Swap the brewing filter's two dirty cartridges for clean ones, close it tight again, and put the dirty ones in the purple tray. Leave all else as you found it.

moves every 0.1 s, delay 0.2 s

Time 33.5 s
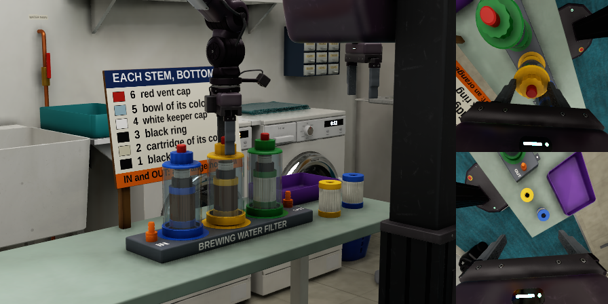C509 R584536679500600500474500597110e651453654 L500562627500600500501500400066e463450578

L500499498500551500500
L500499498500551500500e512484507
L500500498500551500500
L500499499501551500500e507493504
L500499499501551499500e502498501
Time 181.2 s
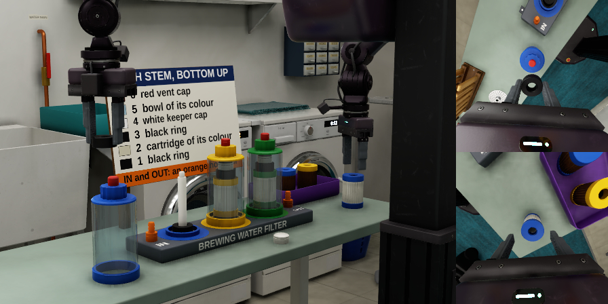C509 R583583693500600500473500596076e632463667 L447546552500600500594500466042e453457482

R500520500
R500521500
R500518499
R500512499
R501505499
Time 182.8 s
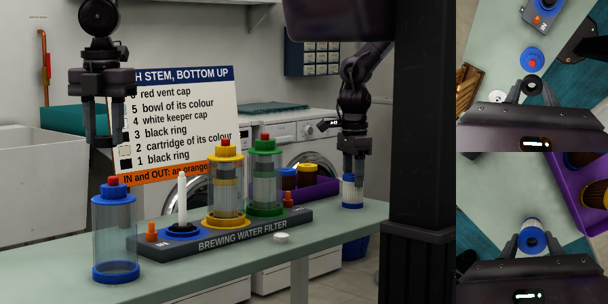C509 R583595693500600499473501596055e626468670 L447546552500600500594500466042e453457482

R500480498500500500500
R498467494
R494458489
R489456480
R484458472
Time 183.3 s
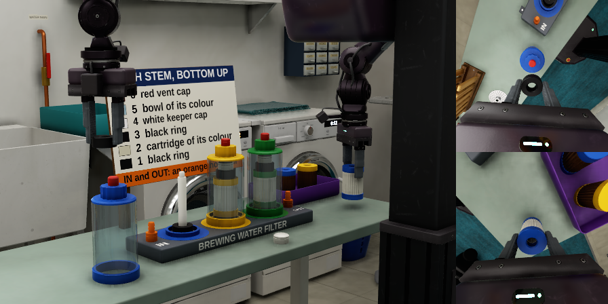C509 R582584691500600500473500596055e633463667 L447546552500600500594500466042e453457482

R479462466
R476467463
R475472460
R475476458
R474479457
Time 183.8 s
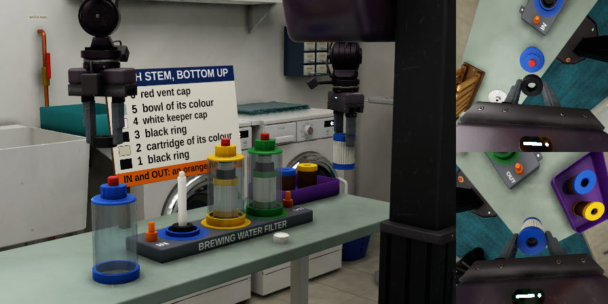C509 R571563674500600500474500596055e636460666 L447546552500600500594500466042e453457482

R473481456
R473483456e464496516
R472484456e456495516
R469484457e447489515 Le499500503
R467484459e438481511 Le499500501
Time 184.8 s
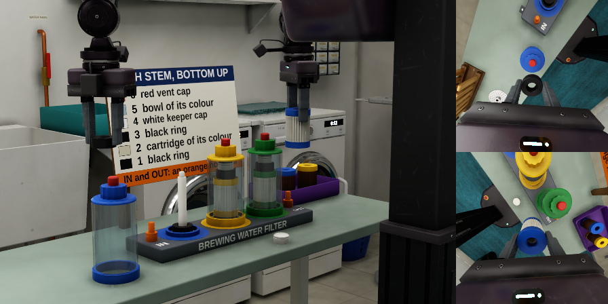C509 R535544630501600500473500596055e583447674 L446546552500600500594500466042e453457482

R453486480500500501500e454490480
R452488480e457489477
R452490480e458484471
R452493480e460492470
R452498480e462502470
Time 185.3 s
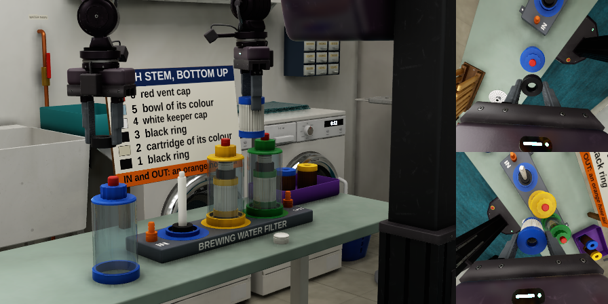C509 R508537618501600500473500596055e557438661 L446546552500600500594500466042e453457482

R453506481e463509468
R455514483e465515467
R465525486
R478532490
R490528496
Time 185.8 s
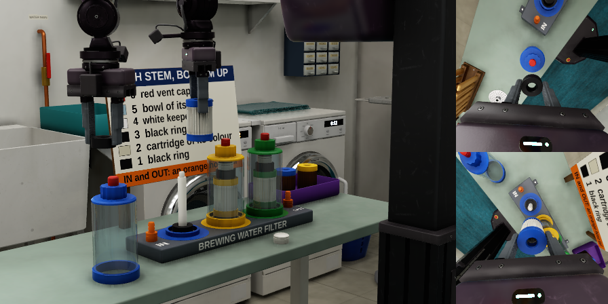C509 R482540607501600500473501596055e537443644 L446546552500600500594500466042e453457482

R498520499
R502511500
hold
hold
hold
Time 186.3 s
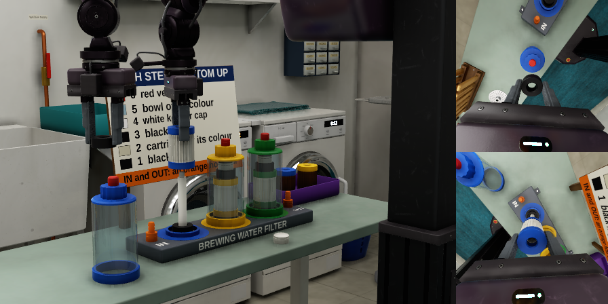C509 R477552605500600500473500596055e534450641 L446546552500600500594500466042e453457482

hold
hold
R503499501
hold
R502499501
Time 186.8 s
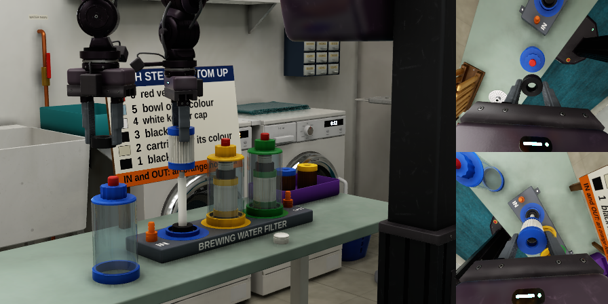C509 R477552605500600500473500596055e534450641 L446546552500600500594500466042e453457482

hold
hold
R501504500
R501510500
R502512499
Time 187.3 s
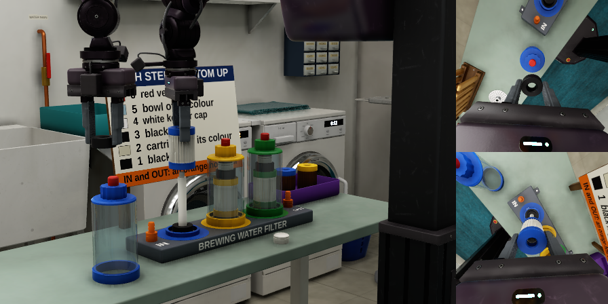C509 R477553606500600500473500596055e534450641 L446546552500600500594500466042e453457482

R502513500
R502518500
R502523500
R502532500
R501540500
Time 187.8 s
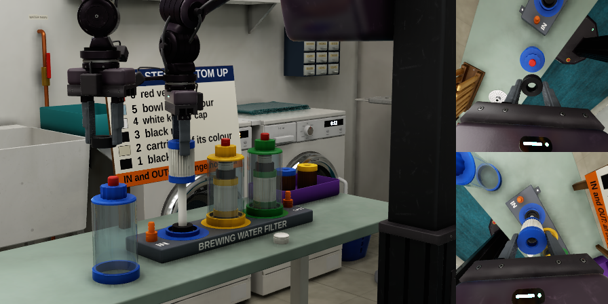C509 R477561605500600500473500596055e533456639 L447546552500600500594500466042e453457482

R502542500e499535492
R502540500e500538492
R502533500e502532493
R502524500e501522493
R502518500
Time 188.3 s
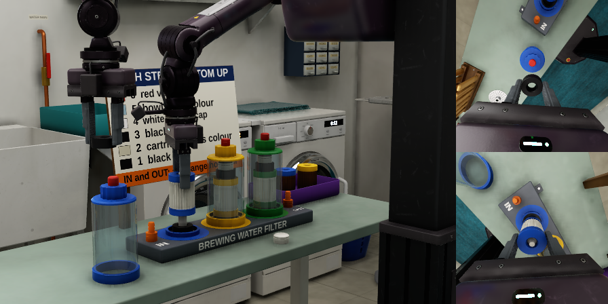C509 R477579606501600500473500596055e532471636 L446546552500600500594500466042e453457482

R502514500
R502510500
Re502510498
R502505500
R502502500
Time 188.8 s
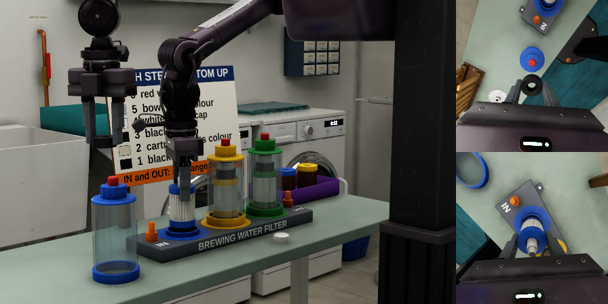C509 R477583605500600500473500596055e533475635 L447546552500600500594500466042e453457482

hold
hold
hold
R502499500
hold
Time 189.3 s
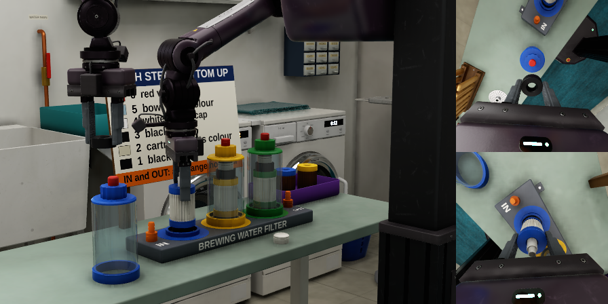C509 R477583605500600500473500596055e533475635 L446546552500600500594500466042e453457482

hold
hold
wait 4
R502499500500500500516
hold
hold
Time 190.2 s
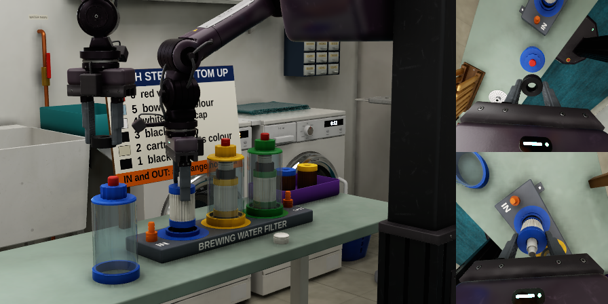C509 R477583605500600500473500596055e533475635 L446546552500600500594500466042e453457482

hold
hold
hold
R501497500
R502491500500502500500
R502481500500504500500 L502499501
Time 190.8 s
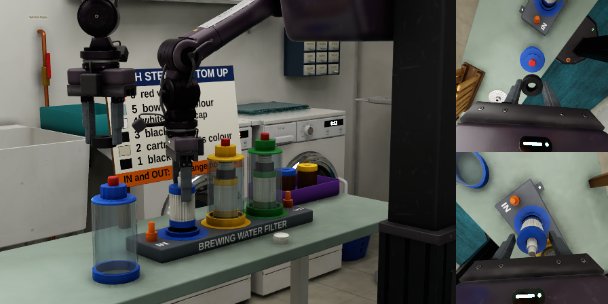C509 R477583606500600500473500596071e533475635 L446546552500600500594500466042e453457482

R502469500500506501500 L505500506
R503461500500508500500 L509502512
R508462499500508500500 L513503520
R516471496500508500500 L516504526
R529487492500508500500e510494515 L519505531
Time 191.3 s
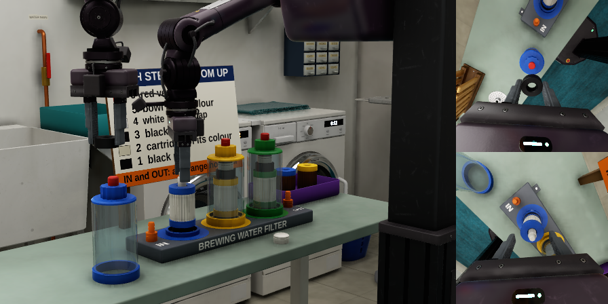C509 R477568605500600500484500599071e536468642 L449547556500600500594500466042e450456488

R540501488500508500500 L521506535
R546511486500508500500 L523507537
R548519485500508500500 L523507537
R547524488500508500500 L522506537
R546527492500508499500 L522507536e495502549
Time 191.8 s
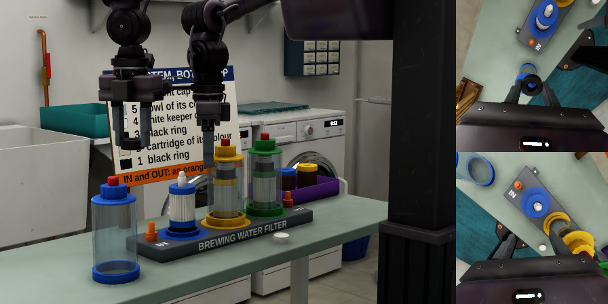C509 R496566600500600500499500600071e543471651 L459551574500600500594500466042e441456511

R543531501500508499500e518519511 L522508536e498502548
R540534509499508500500e522517513 L522508536e502505546
R535536517500508500500e526516515 L522511535e504508544
R530536522500508500500e527515514 L520514533
R525533524500508500500e526512513 L517516526
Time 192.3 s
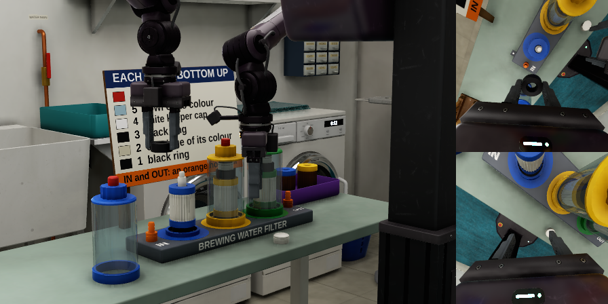C509 R519583600500600500515500599071e554481657 L470556595500600500594500466042e441458537

R519529524500507500500e522509510 L512517518
R513521519500505500500 L507515509
R508513512 L503512503
R503506505 L501506500
hold
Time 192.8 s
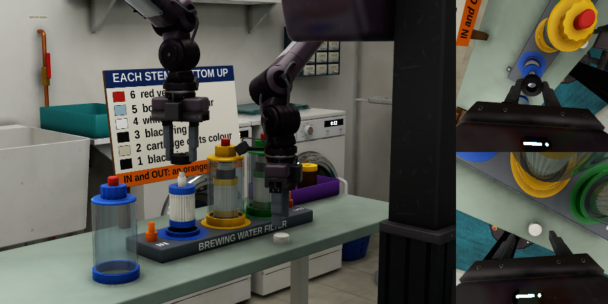C509 R530599612500600500527500596071e565486662 L477565606500600500594500466042e444464548

R501499499
hold
hold
hold
R500499499
R500499499500501500500
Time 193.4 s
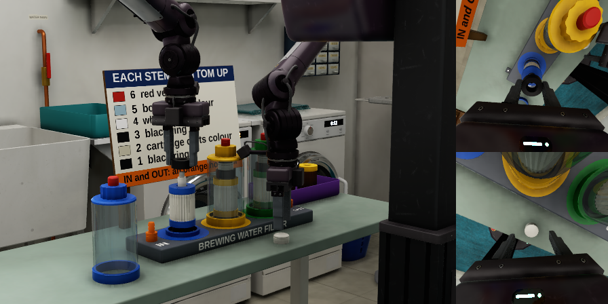C509 R530600613500600500527500596071e565486662 L477566606500600500594500466042e444464548

hold
hold
R501506500 L501504500
R501512499 L501509499
R501516499 L501512499
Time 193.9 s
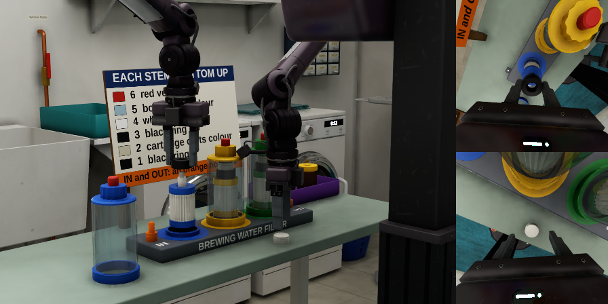C509 R530601613501600500528500596071e565487662 L477567606500600500594500466042e444465548

R500516499 L501511500
R500513499e505512496 L501511500
R501509500e507511497 L501511499
R502505500e504506499 L501510499
L501508500
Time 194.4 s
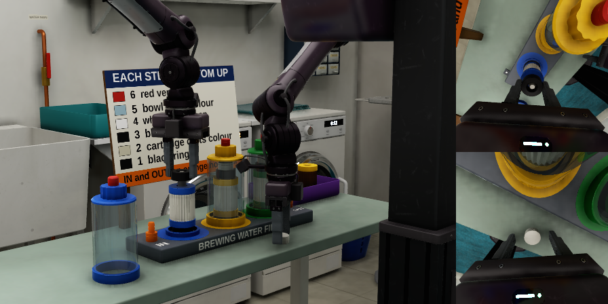C509 R530609613501600500528500596071e567493659 L477573606500600500594500466042e445468549

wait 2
L501500499
hold
R500500500500500501460 L501500499500500500528
R500500500500500501460
R501499499500500500460
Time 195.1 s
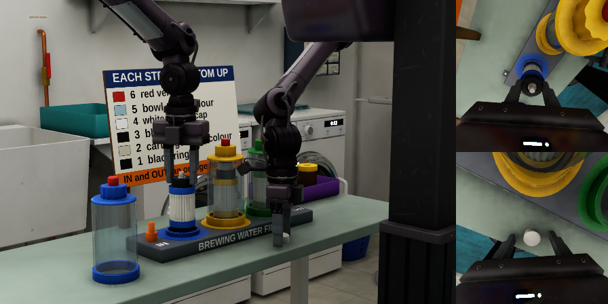C509 R530609613500600500528500596071e567493659 L477575606500600500594500466042e445469550

hold
R501499499500500500460
R501500500500500500460
R501500500500500500467
hold
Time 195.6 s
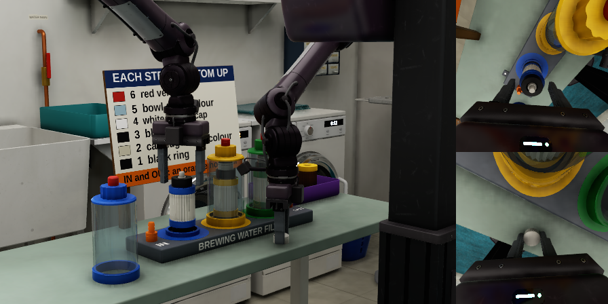C509 R530609613500600500528500596033e567493659 L477576606500600500594500466070e445470550

hold
hold
R501498500 L501498500
R501492500500498500500 L501491499500498500500
R500483499500495500500 L501483499500496500500
R499471498500493500500 L500476498500494500500
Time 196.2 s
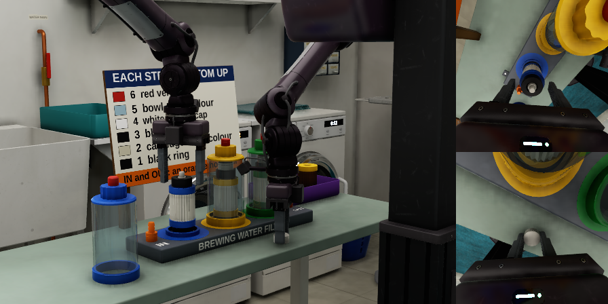C509 R530608613500600499527501596032e567492660 L477574606500600500595500467070e445469549

R496462497500492500500e494478508 L498472494500492500500e496485492
R491457493500491500500e488476505 L491476483500491500500
R484456489500491500500e483478500 L484482472500491500500
R477459484501491500500 L478488463500492500500
R470464481501491499500 L475492459500492500500
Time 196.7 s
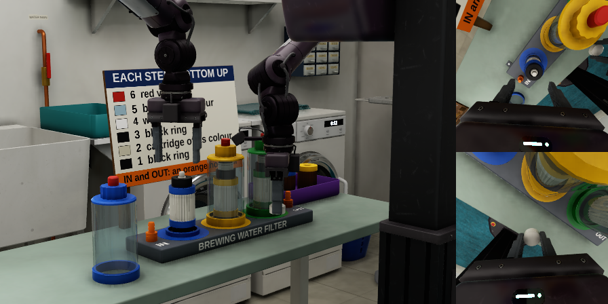C509 R526587610500600499512501599032e563481663 L473562599500600500598500482070e442462539

R464471483500491499500 L475495457500491500500
R460476487500491500500 L475495457500491500500
R457479493500491501500 L476495458499492500500
R456480500500491501500e475483482 L477495459499492500500e508494455
R455482504500491500500 L479495463500491500500e511493459
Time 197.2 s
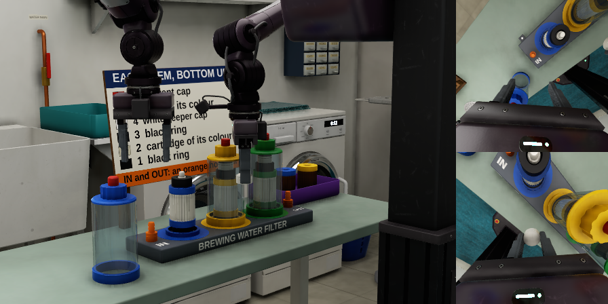C509 R505572602500600500494500600032e548474655 L458559576501600501600499498070e441460510

R455483506500490500500 L482495468500492501500e512497465
R458488506500490501500 L487497476499494501500
R464494506500492501500 L492498485
R476502504500495501500 L496498493500499500500
R488507503500497501500
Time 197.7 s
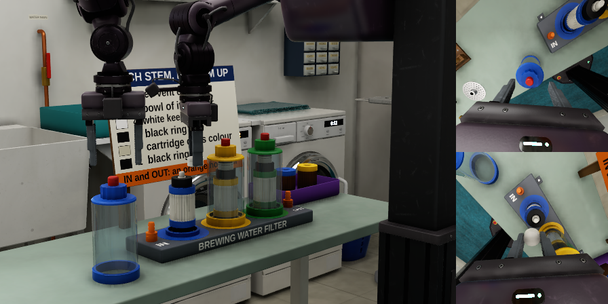C509 R481564605501600500476500597032e537467644 L449557560500600500599500510070e447458493

R497505501
hold
hold
hold
R501503500 L502508499
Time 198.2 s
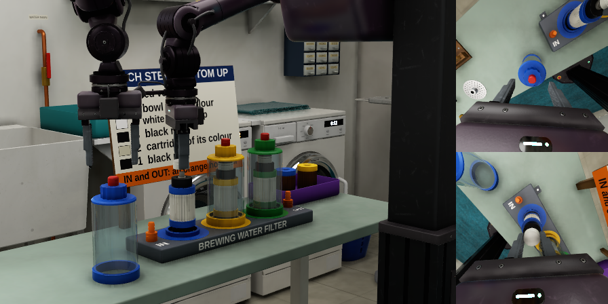C509 R477567606500600500474500596032e535468641 L449557560500600500599500510070e447458492

R502506500 L502517499
R502507500 L501524499
R502506500 L501526500
R502506500 L502521500
R502506500500500500500 L502514500
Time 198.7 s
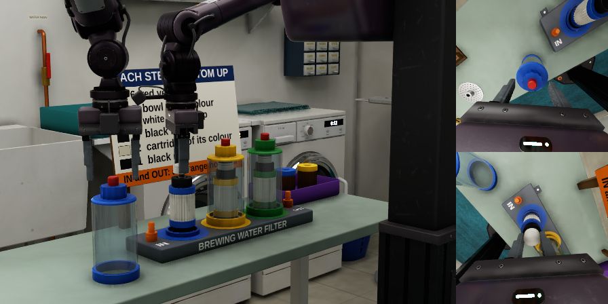C509 R477569606500600500474500596032e535470640 L449567559501600500599499510070e446461495

R502506499 L502507499
R502508499
R502510499 L501499500
R501511500
hold
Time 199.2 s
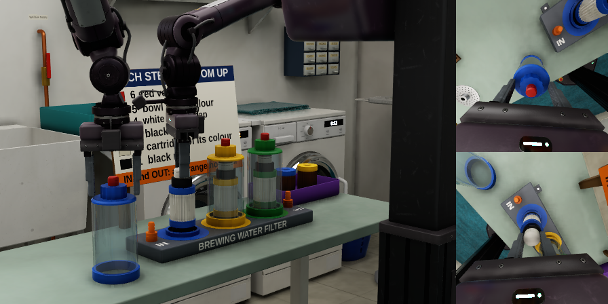C509 R477571606500600500474500596032e535471640 L449571559500600500599500510070e446462496

hold
R501508500
R501504500
R501501500
R501499500
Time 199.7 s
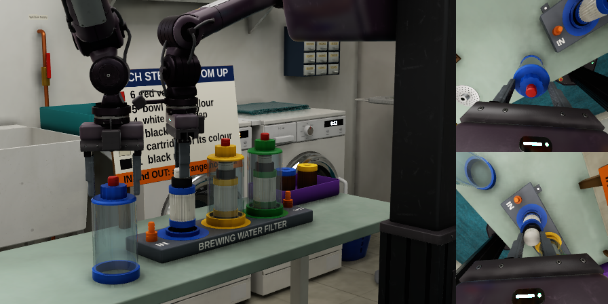C509 R477571606500600500474500596032e535471640 L449571559500600500599500510070e446462497

hold
hold
hold
R501498499500500500540 L501499500500500500460
R501498499500500500540 L501499500500500500460
R501498499500500500540 L501499500500500500460
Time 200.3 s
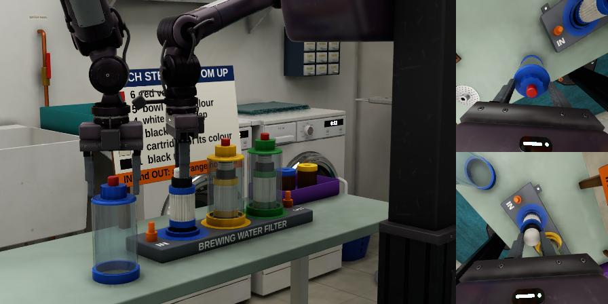C509 R477571606500600500474500596032e535471640 L449571559500600500599500510070e446462496

R501498499500500500540
R502499500500500500538 L501500499500500500460
L502500499500500500460
L502500500500500501490
L502500500500500500490
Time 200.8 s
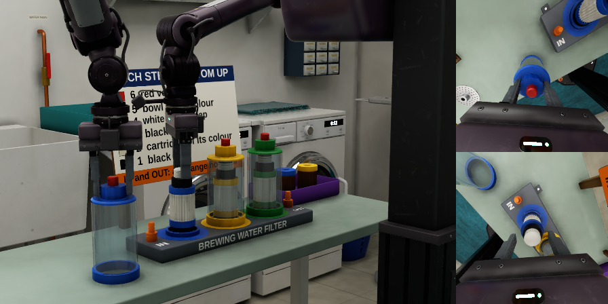C509 R477571605500600500474500596072e535471640 L449571559501600501599499510047e446462496

R501498500 L501498500500500500490
R501490500 L501491500500499500500
R503480500 L501481500500498500500
R509471503e503482510 L503468502500497500500
R515466506e507472515 L505458505500496500500
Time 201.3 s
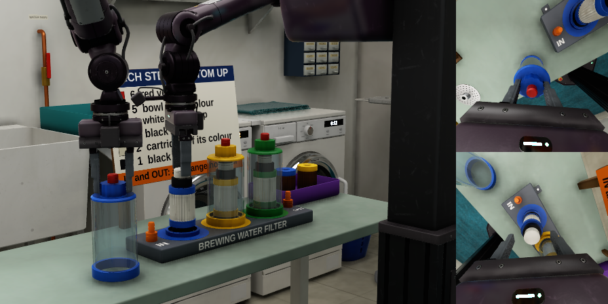C509 R477567606500600500474500597076e535469641 L448567559501600500599499512047e446461495

R527468513e514464522 L508452510500496500500
R539475518 L511451515500496501500
R546483521e530480531 L515455522499496501500e492486519
R548489522e533484530 L518459529500496500500e490479529
R548492522e536490528 L522465534500496500500e490470539
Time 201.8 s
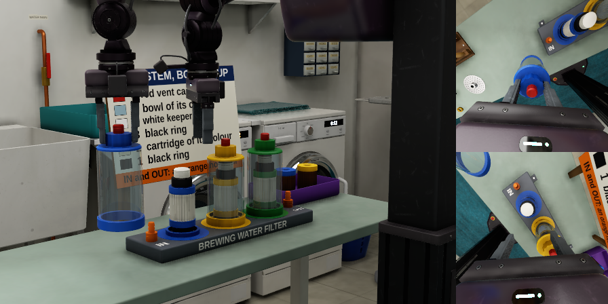C509 R493552613500600500474500596076e546454656 L453543566500600500598500520047e446455496

R548493521e539493526 L525472537500496500500e492465546
R549494521e541493524 L525475539500496500500e497463549
R548493521e544493521 L526476540500496499500e503462549
R544494519e543494517 L526477540500496500500e506469548
R539494517e540495512 L526479540501496500500e510475546
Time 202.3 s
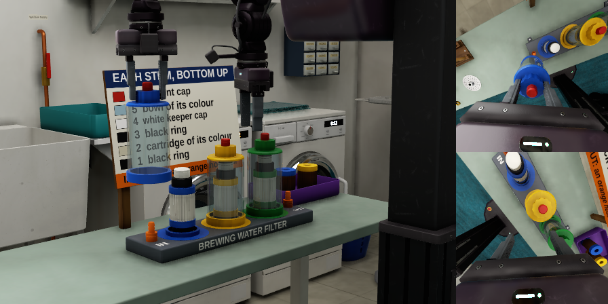C509 R519548625500600500474500596076e569449670 L465527587501600500596500527047e443436520

R529496513 L524487537501496500500e512479543
R519497508 L520496531500496500500e511488539
R509498504 L513505519500497500500
L506510508
L501507502
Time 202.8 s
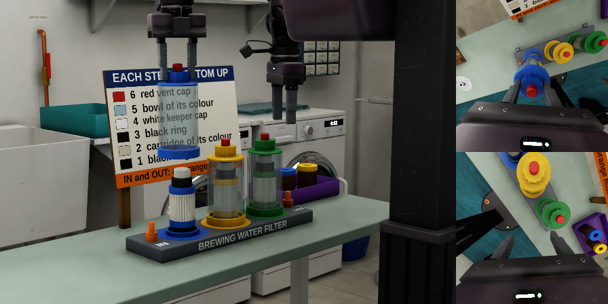C509 R533546632500600500474500596076e584447674 L477522605500600499594500534047e448427542

L500502499501500500500
hold
hold
L501508499
L501518498
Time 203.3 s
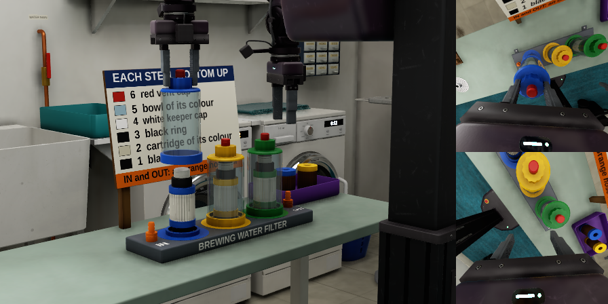C509 R533546632500600500474500596076e584447674 L477524606500600500594500535047e448428543

L501529498
L501537499e498518513
L500542499e498520514
L501542499e498523514
L501539499e499523513
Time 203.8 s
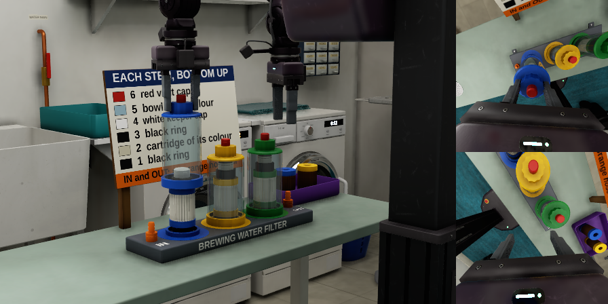C509 R533546632500600500474500596076e584447674 L477542606500600500594500535047e447437548

L501534499e499521510
L501524499e500519508
L501515499e499515503
L501511499e498513500
L500508499e498512499
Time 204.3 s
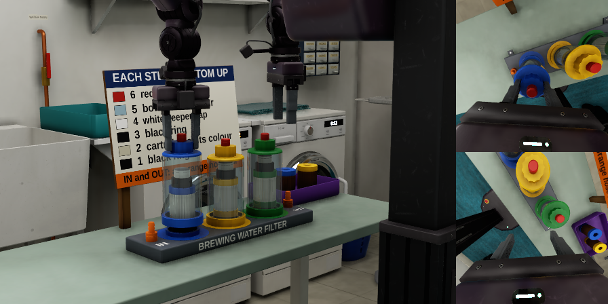C509 R533546632500600500474500596076e584447674 L477559606500600500594500534047e446448553

L501504499e499507500
Le500503501
R501500499
hold
L501501499500504500500
L501501499500522500500
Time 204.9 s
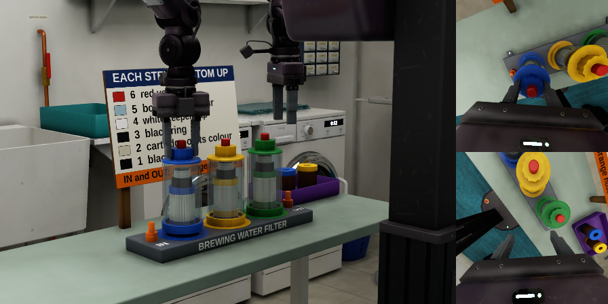C509 R533546632500600500474500596076e584447674 L477561606500600500594500535047e445451552

L501501499500541500500
L501502499500550500500e502499504
L501502499500553500500e500503501
L501502499500553500500
L501502499500552500500e500502501
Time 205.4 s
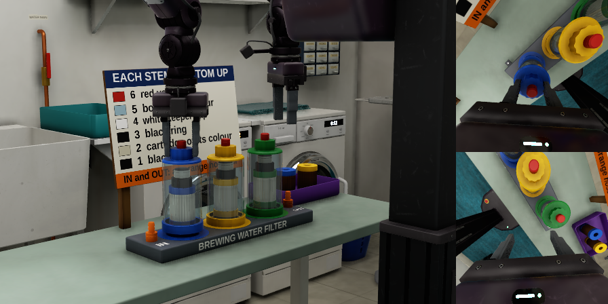C509 R533546632500600500474500596076e584447674 L477561606500600500596500474047e446450553

L501502499500552500500
L501502499500553500500e501501503
L501502499500553500500e500503501
L501502499500552500500
L501502499500553500500e500503501
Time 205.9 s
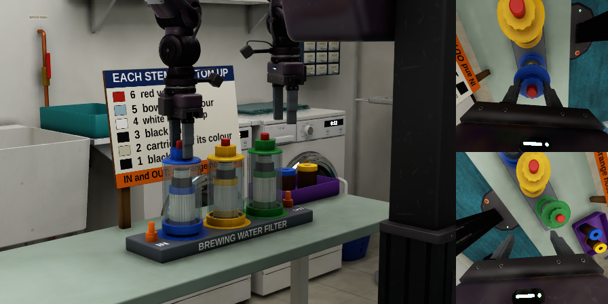C509 R533546632500600500474500596076e584447674 L477561606500600500530500405047e446449553

L501502499500553500500
L501502499500552500500e501503503
L501502499500552500500e500503501
L501502499500553500500e500504501
L501502499500553500500
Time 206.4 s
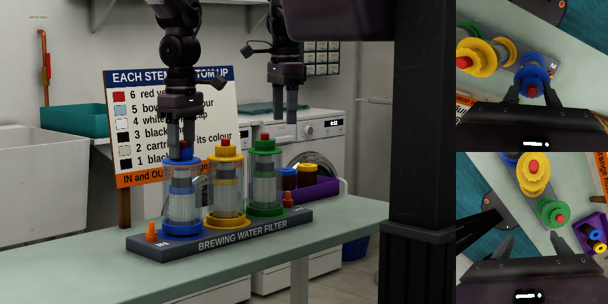C509 R533546632500600500474500596076e584447674 L477561606500600500437500422047e446449554

L501502499500552500500e500501501
L501502499500553500500
L501502499500553500500e500503501
L501502499500552500500
L501502499500552500500e500504501
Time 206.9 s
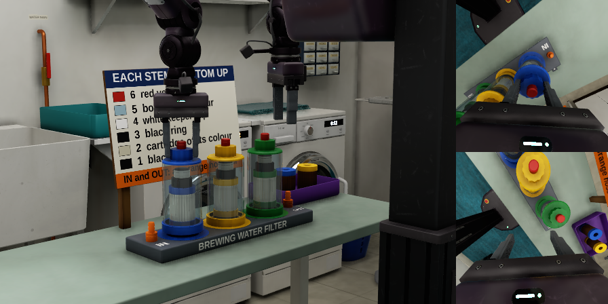C509 R533546632500600500474500596076e584447674 L477561606500600500401500512047e446449554

L501502499500553500500
L501502499500553500500e499504499
L501502499500553500500
L501502499500553500500
L502502499500552500500
